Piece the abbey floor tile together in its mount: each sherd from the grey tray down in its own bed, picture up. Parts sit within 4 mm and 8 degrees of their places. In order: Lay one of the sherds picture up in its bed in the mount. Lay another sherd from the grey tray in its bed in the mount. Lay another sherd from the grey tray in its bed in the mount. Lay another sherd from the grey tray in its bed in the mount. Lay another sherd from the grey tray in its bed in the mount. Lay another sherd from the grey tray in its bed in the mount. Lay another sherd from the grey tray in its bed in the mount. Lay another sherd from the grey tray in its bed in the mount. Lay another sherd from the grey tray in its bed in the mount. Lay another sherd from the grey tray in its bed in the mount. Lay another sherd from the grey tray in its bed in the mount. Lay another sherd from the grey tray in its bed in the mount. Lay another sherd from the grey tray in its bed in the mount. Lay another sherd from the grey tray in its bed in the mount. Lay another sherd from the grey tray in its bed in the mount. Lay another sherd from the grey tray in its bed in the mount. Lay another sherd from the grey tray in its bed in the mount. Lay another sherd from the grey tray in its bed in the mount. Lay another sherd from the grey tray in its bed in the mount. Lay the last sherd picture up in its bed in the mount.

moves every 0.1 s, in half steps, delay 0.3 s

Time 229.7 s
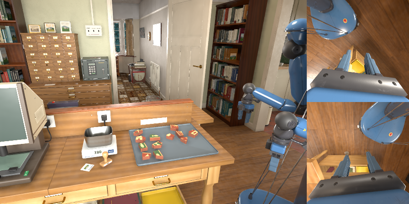C519 R659638541500600500539500408050e730601514 L634638419500600500435500424042e712601418

B507557459
B507559457
B508560455
B508561455
B508562455
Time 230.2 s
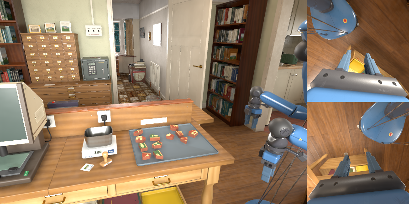C519 R660638518500600500523500403050e725601477 L615638401500600500423500436042e690601386

B508562455
B508561455
B508561455
B507560456
B507558458
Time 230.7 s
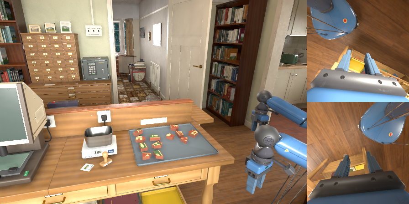C519 R658638496500600500508500400050e717601450 L595638388500600500414500449042e670601364

B507555460
B506552461
B505549464
B505545467
B505541470
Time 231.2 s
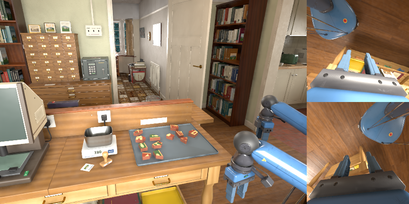C519 R652638475500600500491500400050e702601419 L572638378500600500407500463042e642601342

B504537473
B503533476
B503527480
B502522484
B502516488
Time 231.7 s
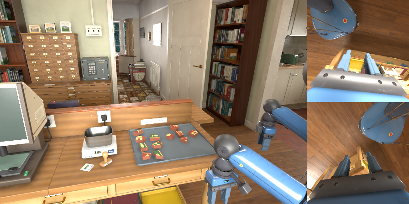C519 R645638460500600500479500402050e688601397 L555638374500600500403500475042e619601329

B501511492
B501505496
B501504496
B505509491
B511519483
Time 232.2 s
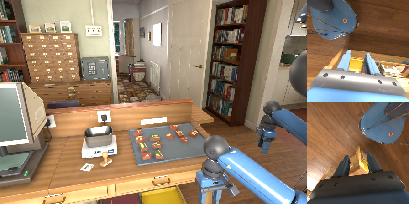C519 R642638454500600500475500403050e681601388 L548638372500600500402500479042e607601324

R495498498 B517529475
B522538467
B527544460
B530549455
B533552452
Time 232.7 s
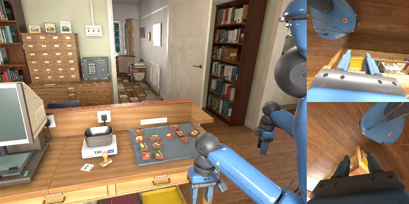C519 R638638452500600500469500405050e674601384 L539637376499600500401500486042e597601324

B534554449
B535555448
B534555449
B533553451
B530549454
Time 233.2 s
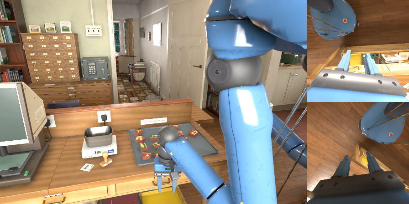C519 R621638447500600500452500412050e645601374 L509638390500600500400500504042e559601328

B527543459
B523537465
B518529473
B512521480
B507512489
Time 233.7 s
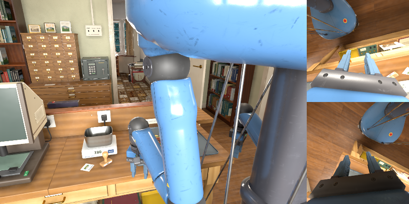C519 R603638445500600500438500422050e614601369 L484638409500600500402500521042e521601339

hold
hold
hold
hold
hold
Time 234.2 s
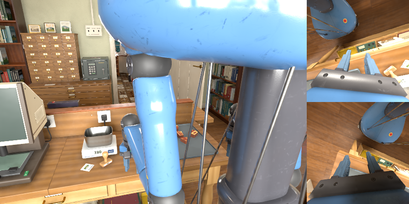C519 R599638446500600500434500425050e604601369 L478638415500600500403500526042e509601345

hold
R489500501500500500504 B500500500
R475500505500498500500
R444500511503492501500
R410500516504484503500
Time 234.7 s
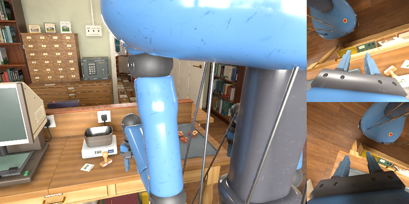C519 R598638446500600500434500425050e604601369 L478638415500600500403500526042e509601345

R385502521504474503500
R374502525504466503500
R370500525502462503500
R369500523501460502500
R370500522501460502500
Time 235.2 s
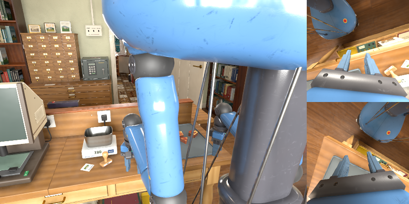C519 R577638450499600503446502416054e610603377 L478638415500600500403500526042e509601345

R370500522501462502500
R371500524498462501500
R371500524497460499500
R371500524496460497500
R371500524496460497500
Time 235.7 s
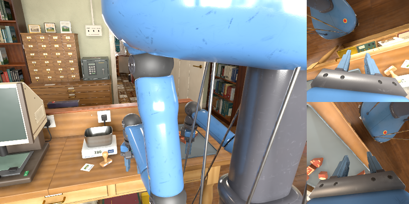C519 R539639457498600502483502401054e595605404 L478638415500600500403500526042e509601345

R371500524497462499500
R373502523500464500500
R384508522501474502500
R399514520501484502500
R434518514
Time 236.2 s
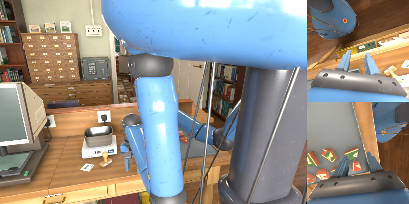C519 R507639462501600499516499401054e574599417 L478638415500600500403500526042e509601345

R467520507
R489514504
R497506502
hold
hold
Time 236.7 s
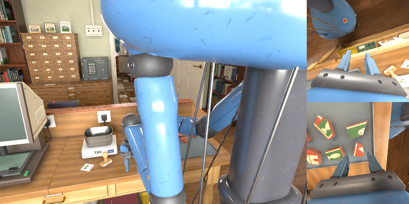C519 R488644466501600500526500403054e556589425 L478638415500600500403500526042e509601345

hold
hold
hold
R502514499500498500500
R503530498
R505538497500498500500
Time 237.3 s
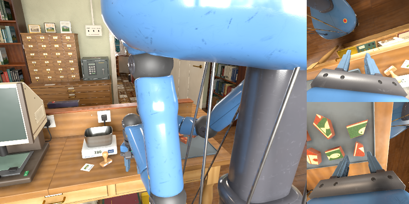C519 R488644466500600500526500403054e556588425 L478638415500600500403500526042e509601345

R502536499
R500528500
R500516500
hold
R502502499
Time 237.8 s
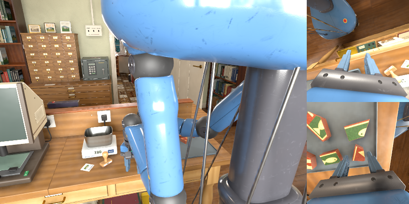C519 R489652465500600500527500404054e557589424 L478638415500600500403500526042e509601345

hold
hold
R500500500500500500460 L500500500500500500529
R500500500500500500460
R500498500500500500460
R500498500500500500460
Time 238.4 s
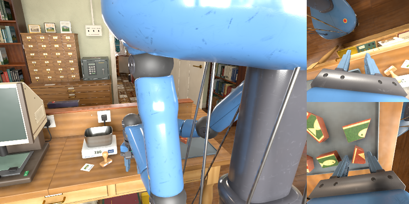C519 R489654465500600500527500404054e557589424 L478638415500600500403500526042e509601345

R500500500500500500490
R500500500500500500490
R500498500500500500490
R500490500
R500476500
